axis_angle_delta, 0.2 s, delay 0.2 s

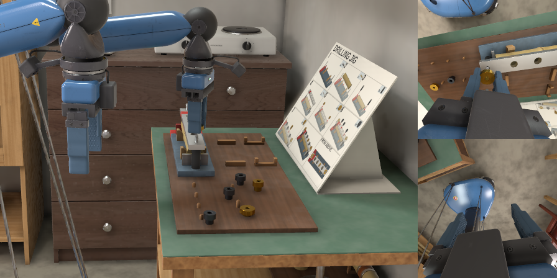R 244 -233 948, 0 0 -100, 0 -100 0, 94. L 401 211 867, 0 0 -100, 22 97 0, 29. Base. Camera 445 -1202 1295, -1 95 -31, 100 2 4

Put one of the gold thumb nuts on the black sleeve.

right position: 0.0 0.0 0.0
left position: 0.1 0.0 -1.8; rotation: 0.01 0.05 -1.00 1.2; gripper: 0.0
base: 0.0 0.0 0.0
